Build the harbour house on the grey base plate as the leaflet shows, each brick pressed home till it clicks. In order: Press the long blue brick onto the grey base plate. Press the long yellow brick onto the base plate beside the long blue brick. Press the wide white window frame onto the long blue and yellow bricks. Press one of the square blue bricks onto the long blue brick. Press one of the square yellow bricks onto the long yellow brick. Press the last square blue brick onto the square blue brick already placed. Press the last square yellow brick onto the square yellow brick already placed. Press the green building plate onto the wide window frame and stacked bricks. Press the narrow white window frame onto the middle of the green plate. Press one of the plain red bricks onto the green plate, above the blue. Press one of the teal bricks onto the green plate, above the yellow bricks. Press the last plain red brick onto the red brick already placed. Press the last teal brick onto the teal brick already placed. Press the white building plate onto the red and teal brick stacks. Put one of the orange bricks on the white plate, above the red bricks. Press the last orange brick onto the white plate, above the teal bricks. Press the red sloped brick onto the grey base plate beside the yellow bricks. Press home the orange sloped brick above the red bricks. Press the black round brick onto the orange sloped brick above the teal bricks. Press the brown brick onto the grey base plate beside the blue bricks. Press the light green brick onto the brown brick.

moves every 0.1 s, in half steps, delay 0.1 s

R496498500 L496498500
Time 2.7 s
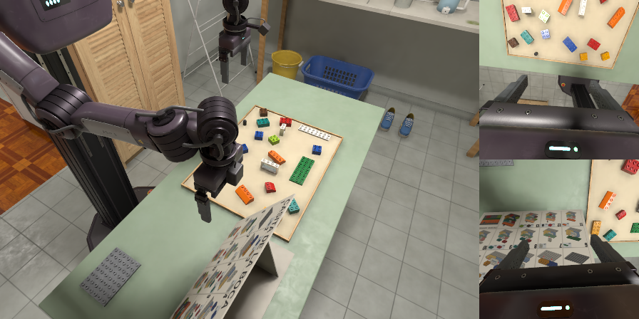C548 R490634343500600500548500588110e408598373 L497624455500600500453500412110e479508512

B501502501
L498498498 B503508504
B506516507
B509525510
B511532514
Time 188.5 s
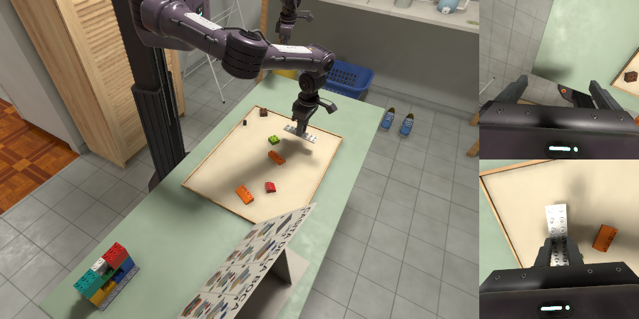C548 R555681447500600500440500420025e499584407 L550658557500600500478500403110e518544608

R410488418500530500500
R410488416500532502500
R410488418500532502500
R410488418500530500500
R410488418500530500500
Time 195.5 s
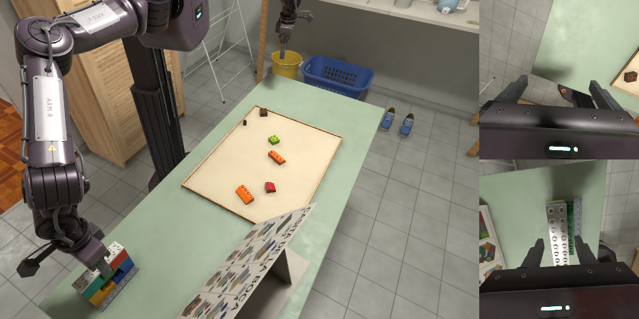C548 R418671320500600500415500553054e404570387 L550658557500600500478500403110e518544608

R522464526500496500500
R549466545502492500500
R566478555500484500500
R575494563500476500500
R577506565500470500500e496506502
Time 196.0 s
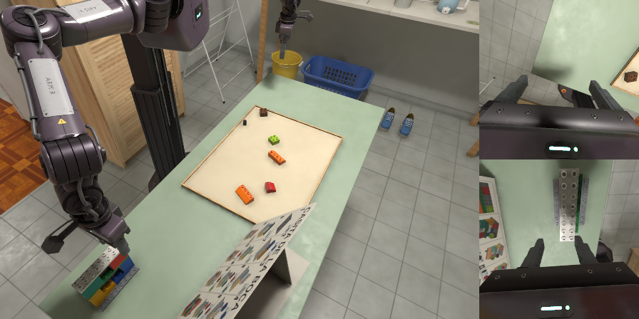C548 R432663332500600500409500542054e398566392 L550658557500600500478500403110e518544608

R577512563500466500500
R575516563502466500500
R573516563502466500500
R575518561500464498500
R575518561500464498500
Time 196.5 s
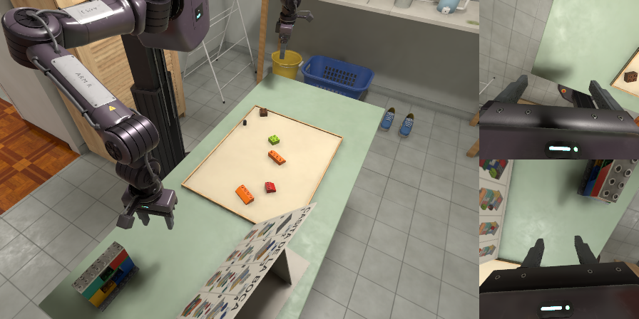C548 R452667347499600500401499513054e399567391 L550658557500600500478500403110e518544608

R573518563500466500500
R575518563500466500500
R575518561500466500500
R573518561500464500500
R573518561500464498500
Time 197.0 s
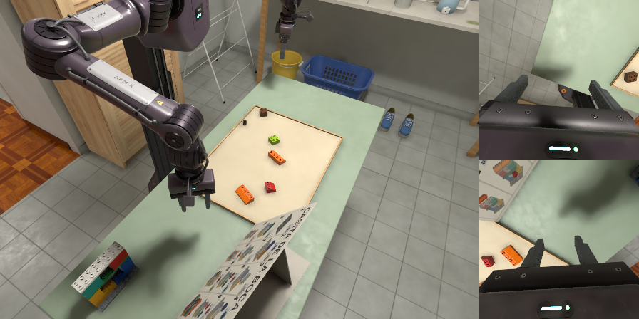C548 R473673364499600500402499479054e409569385 L550658557500600500478500403110e518544608

R575520561500466498500
R575522561500468500500
R573524563500470500500
R566524557500476500500
R560524550500484500500
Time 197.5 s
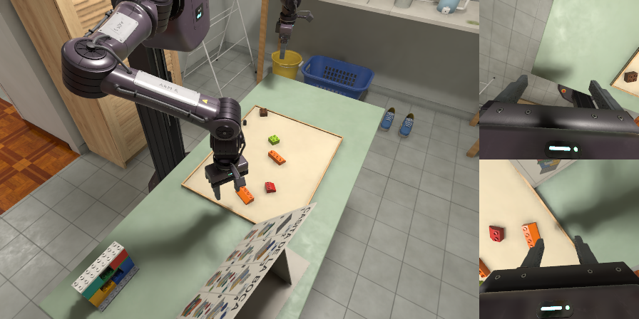C548 R494680380500600500413500450054e426576379 L550658557500600500478500403110e518544608

R549524541500492500500
R537524533500496498500e552514498
R522522520
R513518511
R502514506
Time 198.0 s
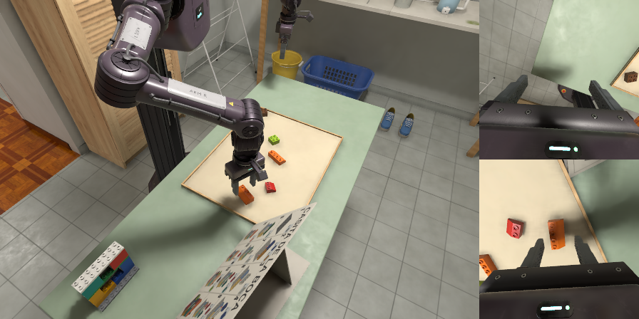C548 R505687389500600500417500445054e441581378 L550658557500600500478500403110e518544608

R498504502
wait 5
R498498500
hold
hold
R498512502
R498528504
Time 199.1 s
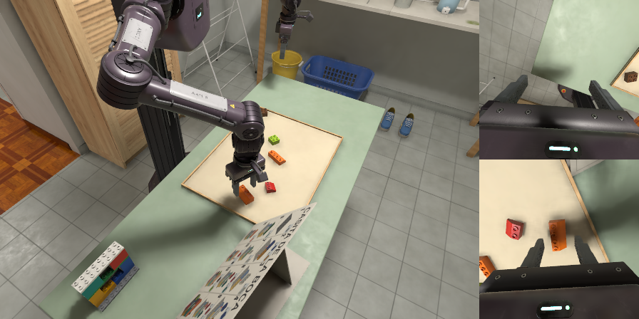C548 R505688389500600500417500445054e442582378 L550658557500600500478500403110e518544608

R498536504
R498534500
R498524500500500500500
R498514500
R498506502
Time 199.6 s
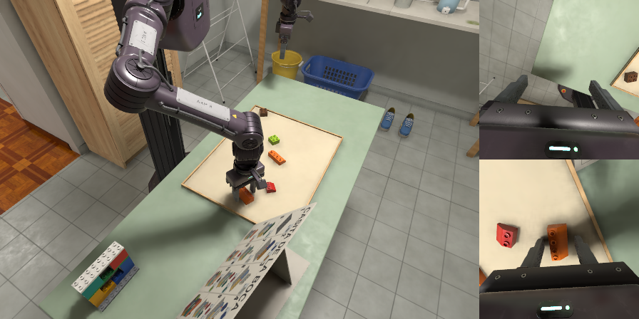C548 R505696389500600500416500445054e445584379 L550658557500600500478500403110e518544608

hold
R498500502
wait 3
R500498502500500500460
R498498502500500500460
R498498500500500500460
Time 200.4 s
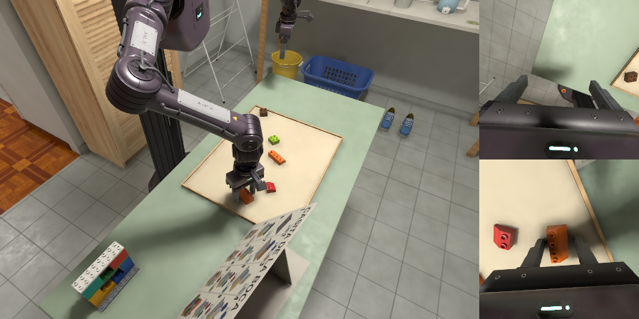C548 R505697390500600500416500445054e445585379 L550658557500600500478500403110e518544608

R498498500500500500460
R498498502500500500466
hold
R496488500
R492468495
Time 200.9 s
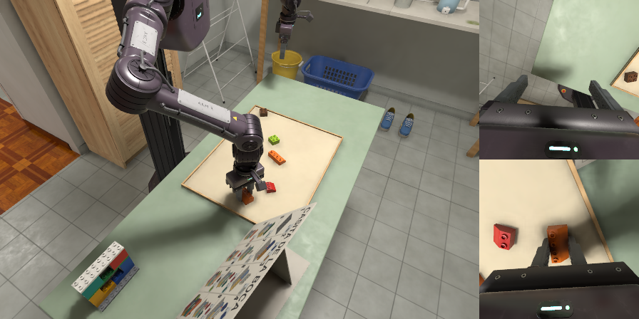C548 R505697390500600500416500445031e445585379 L550658557500600500478500403110e518544608

R475454484500504500500
R451448465500510500500
R432450451500518500500
R422454444500526500500
R422460444500534500500
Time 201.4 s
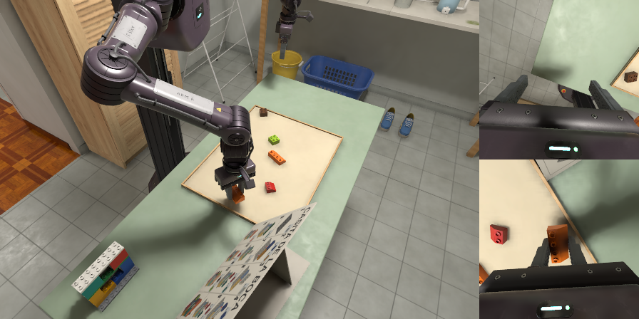C548 R493685381500600500411500454031e427576379 L550658557500600500478500403110e518544608

R424466445500536500500
R424470445500536500500
R424470443500538500500e443484520
R422470444500538500500e444488524
R422472446500538500500
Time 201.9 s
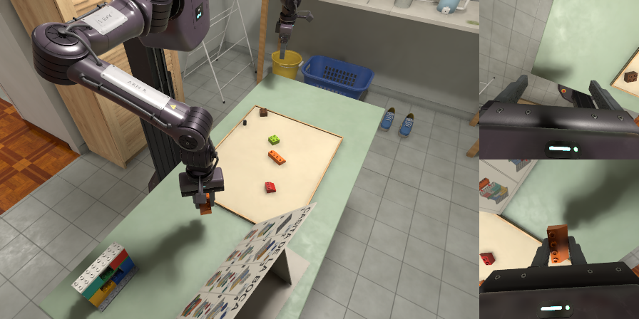C548 R472676364500600500401500488031e408570385 L550658557500600500478500403110e518544608

R420472444500538502500
R424470443500536500500
R424470443498536500500
R422472446498538500500
R422474446500538500500e481498513
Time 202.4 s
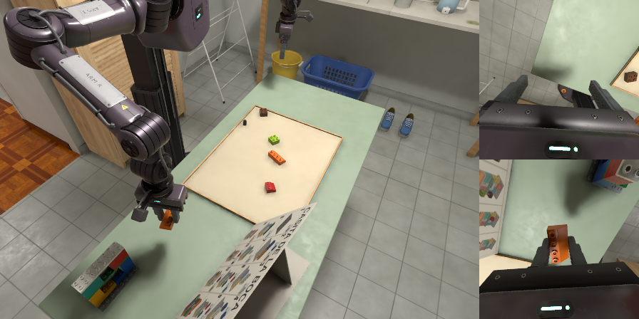C548 R453669350500600500402500520031e400566390 L550658557500600500478500403110e518544608

R420476444500536502500e487502509
R422480444500532502500
R424486445500524500500
R434496453498514500500
R447506462498508500500
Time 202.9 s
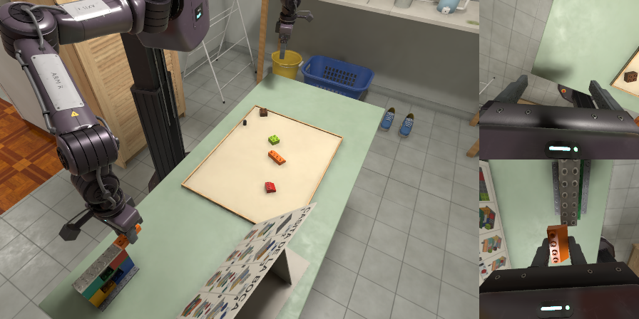C548 R429664332500600501414500551031e397565392 L550658557500600500478500403110e518544608

R462514475
R479518487
R492514497
R496504500
hold
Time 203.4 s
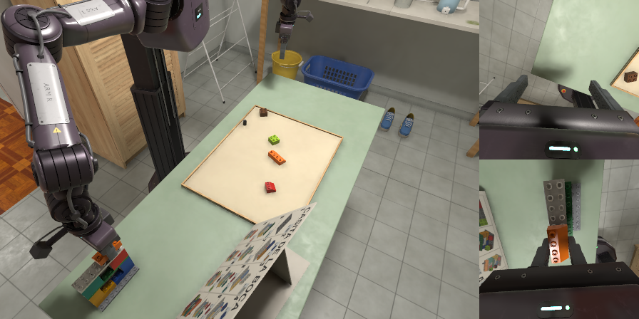C548 R422667327500600500415500553031e399566391 L550658557500600500478500403110e518544608

hold
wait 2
R498502502
R498506502
R498506502
hold
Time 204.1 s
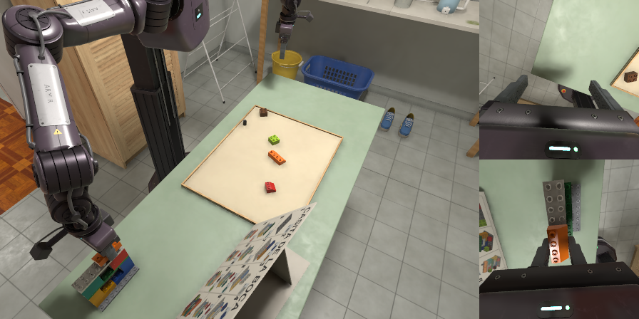C548 R422668327500600500415500553031e399566391 L550658557500600500478500403110e518544608

hold
hold
R500500502500498500500
R500504502
R498504502
R498504502
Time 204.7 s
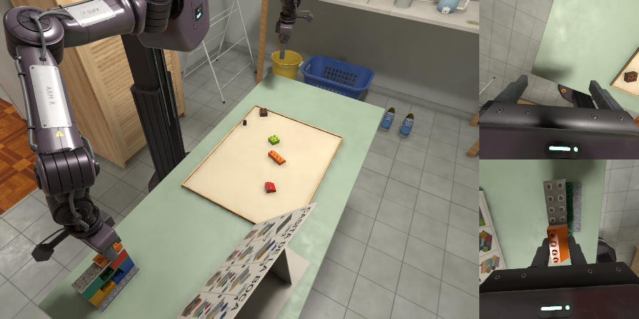C548 R422670327500600500415500552031e400567390 L550658557500600500478500403110e518544608

R498508502
R498514502
R498520502
R498526502
hold
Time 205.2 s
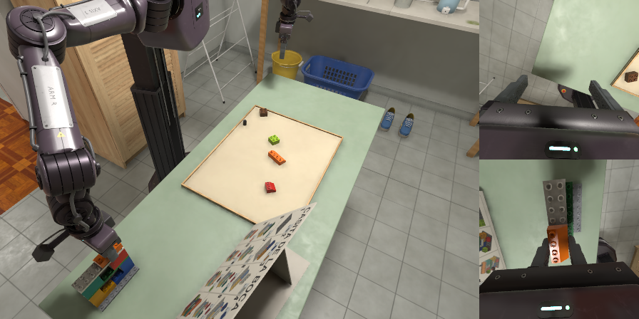C548 R422670327500600500415500553031e401567390 L550658558500600500478500403110e518544608

hold
R498518502
R498510502
hold
hold
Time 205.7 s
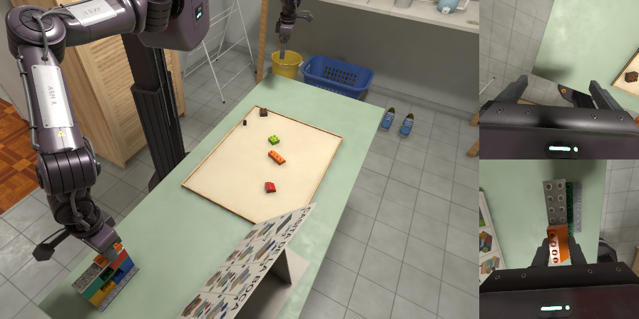C548 R422670327500600499415500553031e400567390 L550658558500600500478500403110e518544608

hold
R498500502
R498494502
R498492502
hold
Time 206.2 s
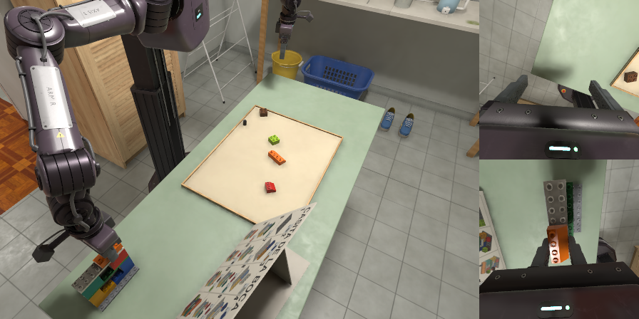C548 R422670327500600500415500552031e400566390 L550658557500600500478500403110e518544608

hold
hold
R498500502
R498504502
R500504504
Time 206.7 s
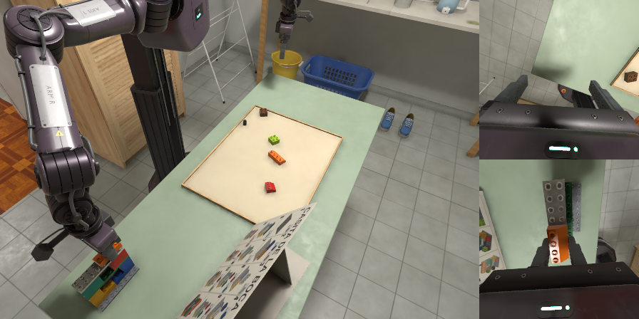C548 R422669327500600500415500552031e400566390 L550658557500600500478500403110e518544608

R498504504e498508500
R498506502
R498512502
R498518502
R498524502
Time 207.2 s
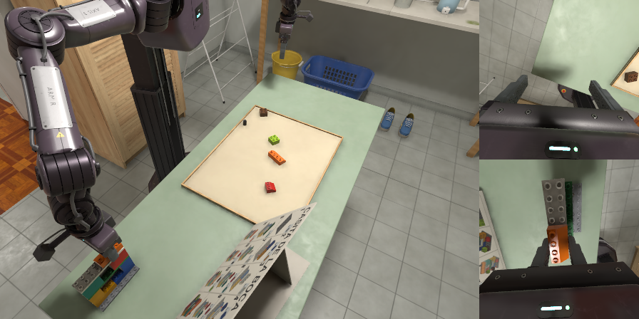C548 R422670327500600499415500552031e400567390 L550658558500600500478500403110e518544608

hold
hold
R496512502
R496504502
R496502502
hold
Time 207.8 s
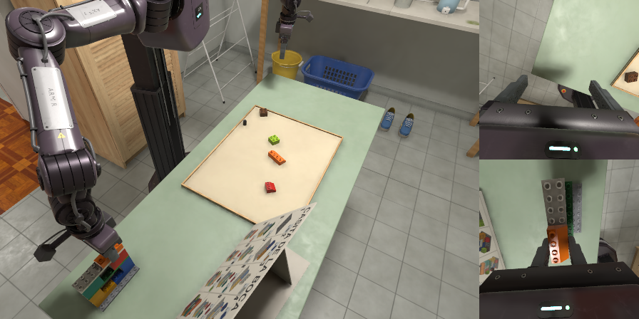C548 R422671327500600499415500552031e400567390 L550658557500600500478500403110e518544608

hold
R498498502500500500500
hold
hold
hold
R498498502500500500523
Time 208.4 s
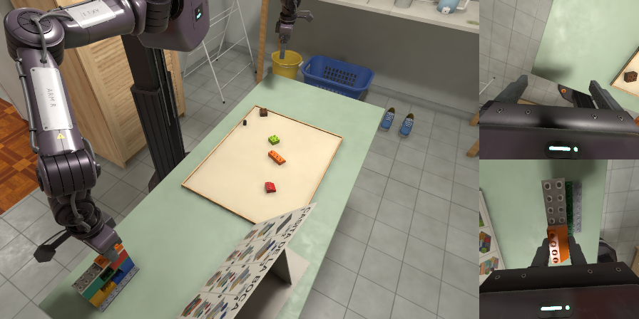C548 R422671327500600500415500552031e400567390 L550658557500600500478500403110e518544608

hold
hold
hold
hold
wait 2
R498484504
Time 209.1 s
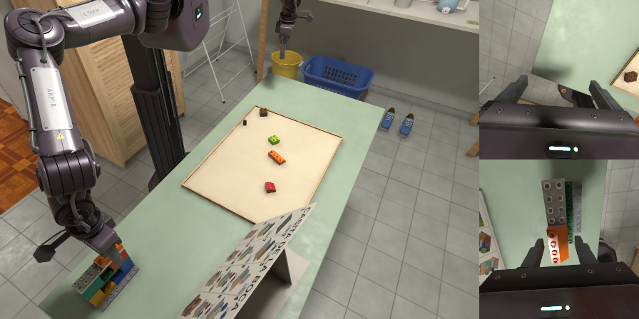C548 R422671327500600500415500552054e400567390 L550658557500600500478500403110e518544608

R500464506
R520458525500498500500
R546462547500496500500
R565476563500492500500
R573492571502488500500e487506509
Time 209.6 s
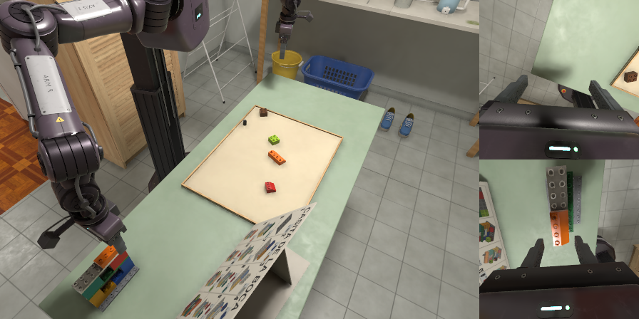C548 R429662334500600499414500550054e395564394 L550658557500600500478500403110e518544608

R577504573502482500500e494508502
R575510573500476500500e506502496
R575512573500474500500e509504491
R576512575502472500500e517512485
R576514575502470500500
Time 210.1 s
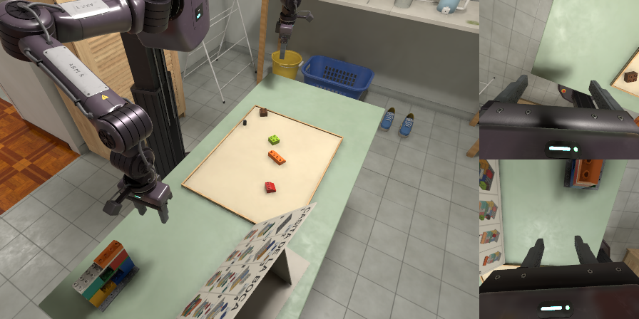C548 R449664352499600500406500534054e395565394 L550658557500600500478500403110e518544608

R575514573500470498500
R575514573500472498500
R573514573500472500500
R575514573500472500500
R575514573500470500500
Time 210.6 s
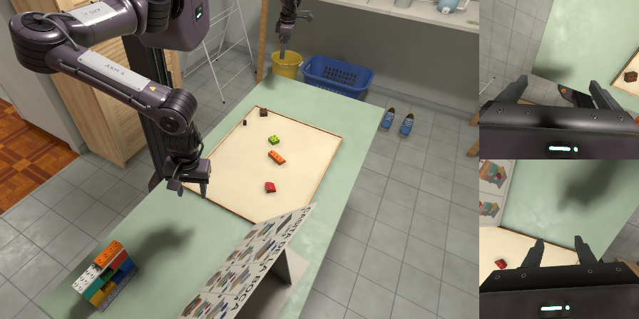C548 R472669373500600500400500504054e408569385 L550658557500600500478500403110e518544608

R575514573500470500500
R575514573500472500500
R575514573500472498500
R573512573502470498500
R573512573500470500500
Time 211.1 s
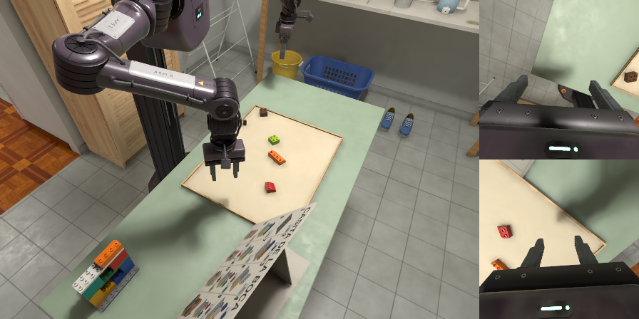C548 R492673391500600500402500478054e425575379 L550658557500600500478500403110e518544608

R575514573500472500500
R575514573500472500500e607526504
R575516573500472500500e603524511
R575516571500476498500e602526521
R571518571500478500500
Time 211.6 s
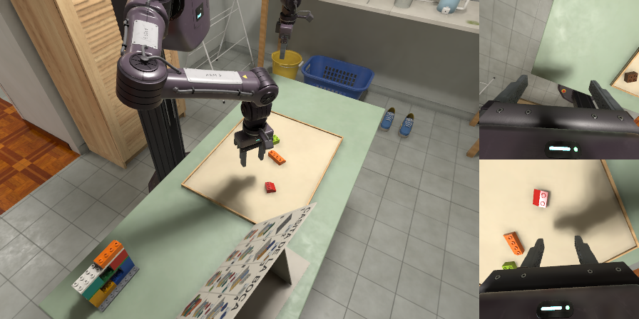C548 R514677411500600500412500452054e452583379 L551658557500600500478500403110e518544608

R569518565500484500500
R560522560500490498500
R550524549500494498500
R537522537
R524522526
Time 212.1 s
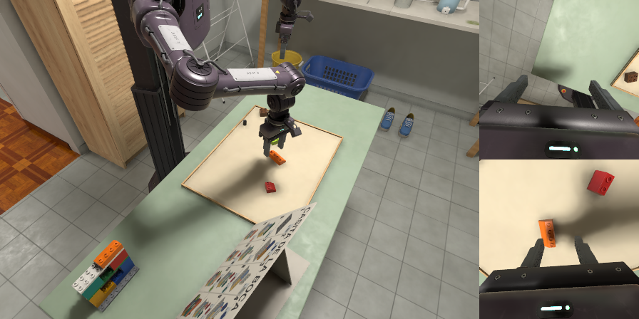C548 R533684429500600500420500440054e478591390 L551658557500600500478500403110e517544608

R511520513
R504512506
hold
hold
hold
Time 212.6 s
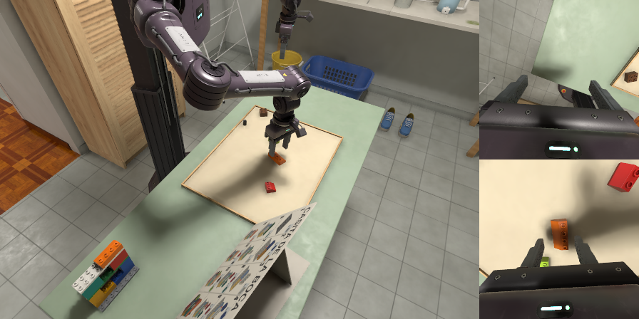C548 R536688432500600500420500440054e480593392 L550658557500600500478500403110e517544608

hold
R496512500
R496528500
R498536500
R498536498
R498526500
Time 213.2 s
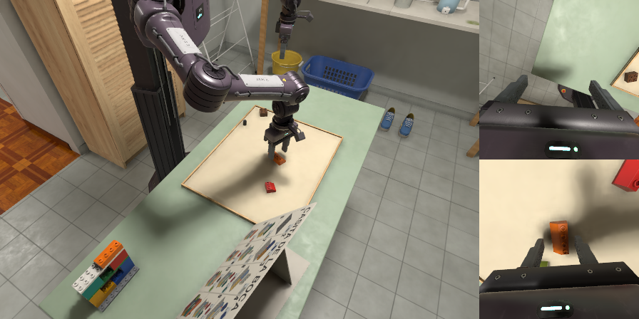C548 R536693432500600500420500440054e481595393 L550658557500600500478500403110e517544608

R498514500
R498506500
R498502500
hold
hold
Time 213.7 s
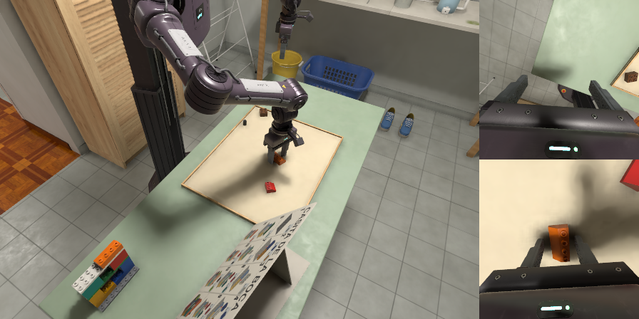C548 R536697432500600500420500440054e481597393 L550658557500600500478500403110e517544608

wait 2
R498498500500500500460
R498498500500500500460
R498498500500500500460
hold
R498500500500500500460
R498500500500500500464
hold
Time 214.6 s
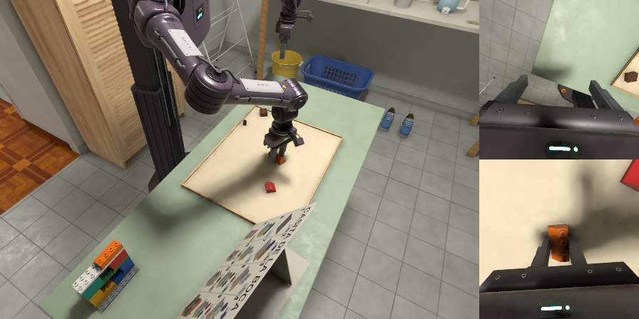C548 R536697432500600500420500440031e481597393 L550658557500600500478500403110e517544608

hold
R496488498
R494468494
R481450481500506500500
R457444461500514500500
R438446442500528500500
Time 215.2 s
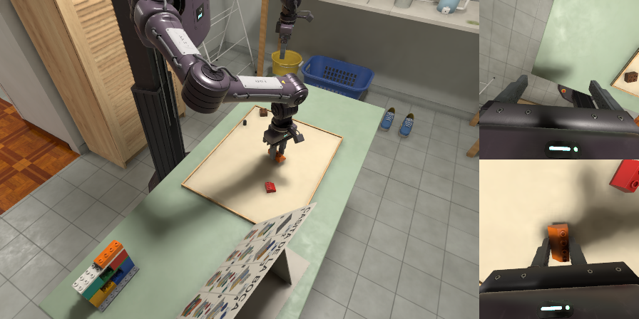C548 R533690429500600500418500443031e475592388 L551658558500600500478500403110e517544608

R425454431500544500500
R427466431500556500500
R435476439502562500500
R442480446500562500500
R448482450500562502500
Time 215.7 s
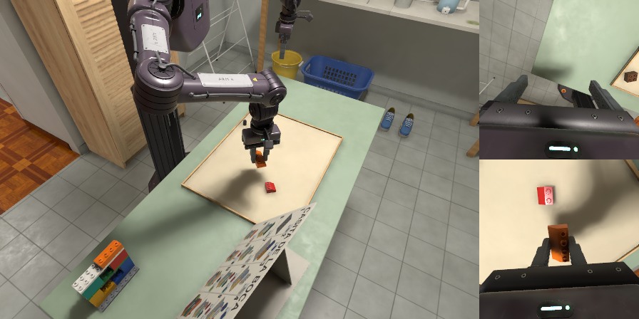C548 R516680413500600500402500482031e454586380 L550658557500600500478500403110e517544608

R448486452500562502500
R449486454500562500500
R449486454500564500500
R446486452500564500500
R448486452500562500500
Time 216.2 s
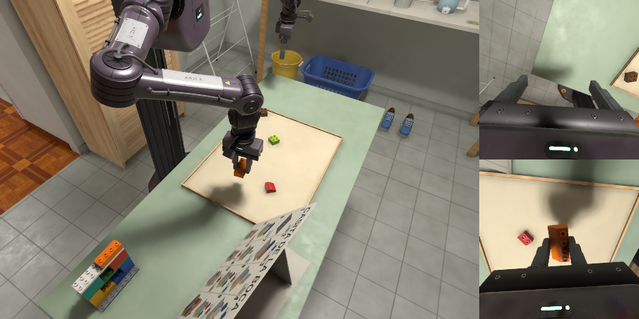C548 R500676398500600500412500548031e432579378 L550658557500600500478500403110e518544608

R450486451500562500500
R449486454500562500500
R449486454498562500500
R449486454500562500500e453486511
R448486452500562500500
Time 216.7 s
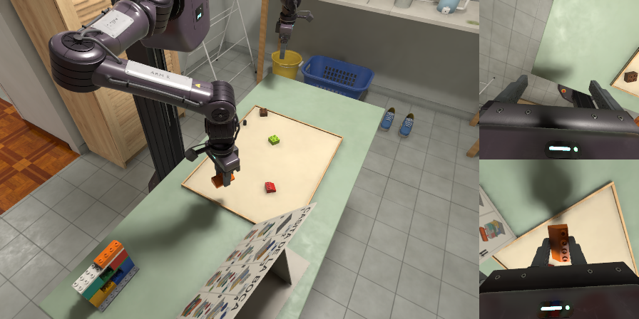C548 R487672385500600500450500586031e420573381 L550658557500600500478500403110e518544608

R448486452500562500500
R448486452500562502500
R451484453500562500500
R449484454498564500500
R449486454498564500500
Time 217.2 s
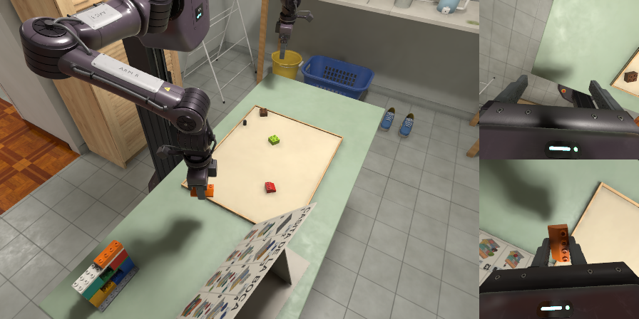C548 R472668370500600500515500599031e406568387 L550658557500600500478500403110e518544608

R448486452500562500500
R449486454500562500500e477502514
R449486454500562500500
R449486454500562500500
R449484454500562500500
